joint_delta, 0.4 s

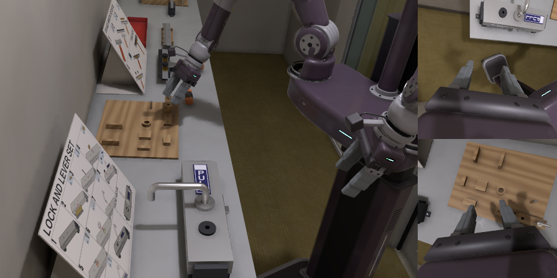R joints 61 28 50 83 88 29 36, 357 -506 137, 56 -1 -83, -2 -100 0, 52. L joints 28 -3 18 124 31 43 98, 347 252 346, 22 -29 -93, -53 -84 14, 60. Torso joints 855. Base. Camera 969 685 879, -46 -69 -56, -86 50 8

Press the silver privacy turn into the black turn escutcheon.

R603587469412540474546500 L499500500500499499501500 B500500500
